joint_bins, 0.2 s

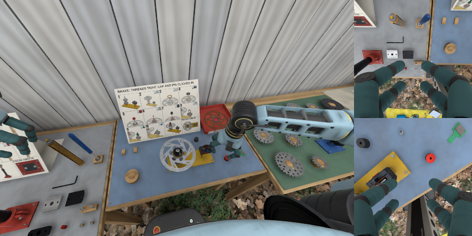R joints 93 79 -108 137 -100 79 5, 329 -258 896, 0 1 -100, -60 -80 0, 47, tips 19 -31 131, 19 32 131, -19 31 131, -19 -31 131. L joints 147 81 -124 118 -72 106 -53, 369 351 1099, 0 0 -100, 0 -100 0, 24, tips 19 20 131, 19 -20 131, -19 -20 131, -19 20 131. Torso joints 693. Base. Camera 129 -16 1390, 64 -14 -76, -21 -98 0

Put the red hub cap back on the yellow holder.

117 149 123 122 118 116 42 105 128 128 128 128 128 128 128 128 128 128 128 128 128 128 128 128 128 128 128 54 128 128 128 128 128 128 128 128 128 128 128 128 128 128 128 128
